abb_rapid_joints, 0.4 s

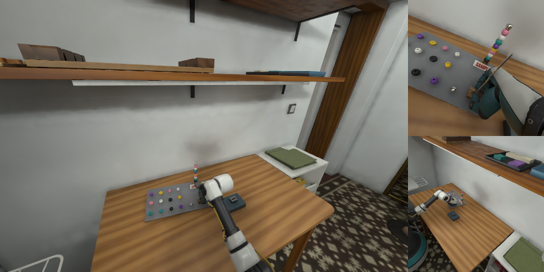R joints 29 17 90 21 -76 18, 594 -309 21, 6 25 -97, 98 -21 0, 4, tips 18 33 106, 18 61 108, 6 43 73, -10 40 64, -21 39 58. Torso joints 313. Base. Camera 105 -48 628, 80 -44 -40, -47 -88 3
MoveAbsJ [28.7,16.9,89.9,21.3,-75.8,17.7], vmax, fine, tool0;
g_MoveTo 4.0;
Set_thumb [17.9,33.4,105.5];
Set_index [18.2,61.4,108.3];
Set_middle [6.3,43.5,72.5];
Set_ring [-9.8,40.4,64.5];
Set_little [-21.5,39.1,58.3];
Set_torso [312.7];
Set_base [0.0,0.0,0.0];

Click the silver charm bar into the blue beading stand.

MoveAbsJ [28.8,17.0,90.5,21.4,-76.4,17.9], vmax, fine, tool0;
g_MoveTo 0.0;
Set_thumb [18.1,36.1,104.5];
Set_index [19.1,55.5,105.9];
Set_middle [6.3,43.5,68.5];
Set_ring [-9.8,40.4,60.6];
Set_little [-20.5,39.7,54.5];
Set_base [0.0,0.1,0.0];
